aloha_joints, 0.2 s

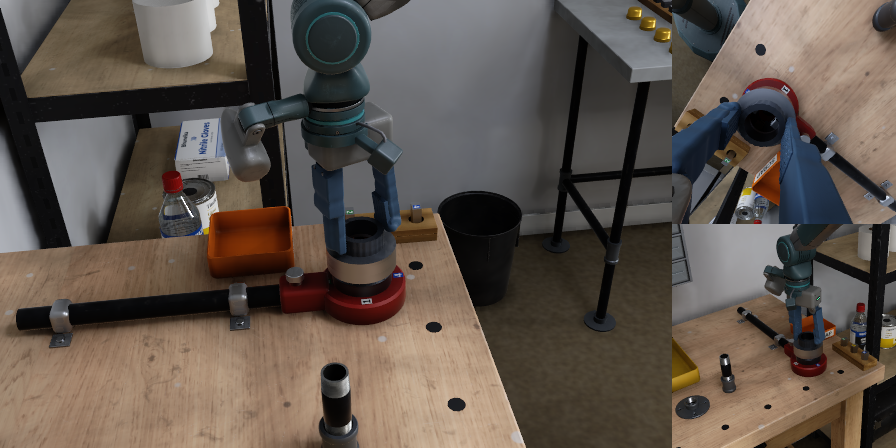R joints 15 45 84 0 51 66, 645 -164 101, 1 0 -100, 99 16 0, 53. Torso joints 249. Camera 862 514 594, -25 -79 -55, -94 33 -5
[0.260, 0.783, 1.465, -0.003, 0.884, 1.149, 0.59, 0.249]

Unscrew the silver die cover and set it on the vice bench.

[0.247, 0.774, 1.477, 0.003, 0.893, 0.739, 0.48, 0.249]
